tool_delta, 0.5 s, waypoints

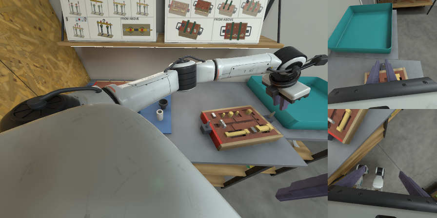R 303 301 -22, 0 100 0, 61 0 -79, 128. L 513 332 350, 61 78 10, 16 0 -99, 20. Base. Head 52 46. Camera 467, 0 71 70, 100 0 0

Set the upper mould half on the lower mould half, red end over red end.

R500500500 L462494446500500500500 B500500500
